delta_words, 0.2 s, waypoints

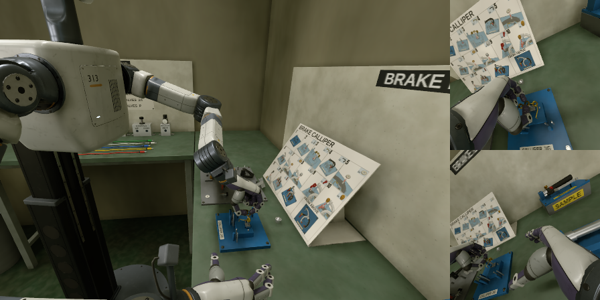R 41 390 308, 25 36 90, 96 0 -27, 96, tips 15 -12 123, 21 106 124, 4 106 125, -13 107 122, -28 104 102. L 80 411 492, 6 99 -16, -94 0 -35, 1, tips 17 -34 106, 19 -56 108, 7 -44 65, -10 -42 58, -21 -41 52. Base. Camera 474, 1 37 93, 100 -2 0

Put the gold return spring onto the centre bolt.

Ri500500500r500500500 L right 1 down 4 ccw 4 close 1t501497498i501504498m500500500r500500499l500500500 B500500500
